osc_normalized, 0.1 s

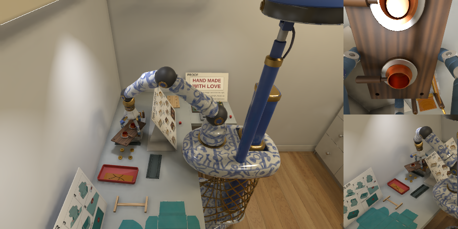R 534 -163 114, -3 -7 -100, 57 -82 4, 122, tips 0 -74 147, 60 33 148, -57 29 148. Base. Camera 308 827 993, -1 -78 -62, -100 1 1

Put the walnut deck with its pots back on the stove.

[0.005, -0.112, 0.002, 0.000, 0.007, 0.074, -0.50, 0.000, 0.000, 0.000, 0.000, 0.000, 0.000, 0.000, 0.000, 0.000, 0.000, 0.000, 0.000]
